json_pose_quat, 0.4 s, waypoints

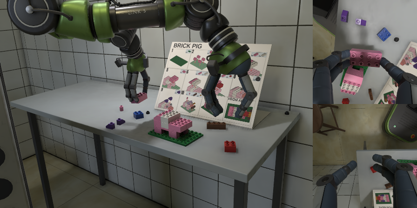R 397 -406 911, 0 1 -100, -49 87 0, 33, tips 0 -26 146, 12 24 147, -12 24 147. L 354 21 854, -1 0 -100, 81 58 -1, 57, tips 0 38 145, 12 -36 146, -12 -36 146. Base. Camera -20 -894 1138, 41 86 -31, 89 -45 -6
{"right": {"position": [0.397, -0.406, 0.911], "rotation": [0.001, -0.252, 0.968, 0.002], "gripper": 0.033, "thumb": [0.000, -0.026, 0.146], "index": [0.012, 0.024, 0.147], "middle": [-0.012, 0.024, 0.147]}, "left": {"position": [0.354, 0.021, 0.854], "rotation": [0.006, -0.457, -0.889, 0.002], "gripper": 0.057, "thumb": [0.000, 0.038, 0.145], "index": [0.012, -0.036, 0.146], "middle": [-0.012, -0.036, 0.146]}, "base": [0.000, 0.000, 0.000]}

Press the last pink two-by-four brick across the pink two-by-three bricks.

{"right": {"position": [0.396, -0.406, 0.912], "rotation": [-0.001, -0.253, 0.968, -0.003], "middle": [-0.012, 0.025, 0.147]}, "left": {"position": [0.405, -0.112, 0.853], "rotation": [0.007, -0.540, -0.841, 0.007], "gripper": 0.042, "thumb": [0.000, 0.012, 0.139], "index": [0.012, -0.015, 0.142], "middle": [-0.012, -0.015, 0.142]}}
